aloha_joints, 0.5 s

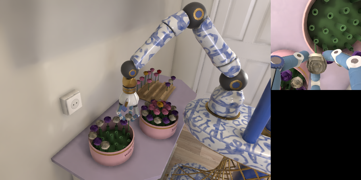R joints -17 36 25 103 -20 45 62, 439 271 185, 0 0 -100, 98 -18 0, 30, tips 0 -22 146, 20 12 146, -21 11 146. Torso joints 584. Base. Camera 96 815 725, 43 -74 -52, -86 -51 3
[-0.288, 0.624, 0.436, 1.799, -0.356, 0.792, 1.086, 0.21, 0.000, -0.022, 0.146, 0.020, 0.012, 0.146, -0.021, 0.011, 0.146, 0.584, 0.000, 0.000, 0.000]

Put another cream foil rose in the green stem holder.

[-0.326, 0.723, 0.378, 1.814, -0.403, 0.675, 1.118, 0.11, 0.000, -0.020, 0.145, 0.018, 0.010, 0.145, -0.017, 0.009, 0.145, 0.584, 0.000, 0.000, 0.000]
